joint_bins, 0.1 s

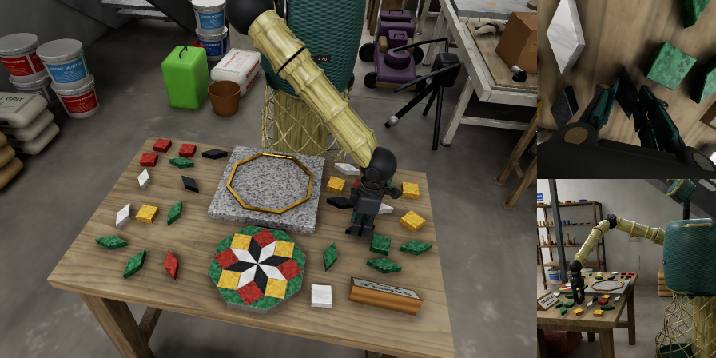R joints 114 7 41 86 125 52 -20, 805 30 31, 0 -1 -100, 97 -26 0, 34. Torso joints 634. Base. Camera 1458 -282 852, -72 5 -69, 6 100 1

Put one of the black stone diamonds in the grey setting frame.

129 128 129 128 128 129 128 56 128 128 128 128
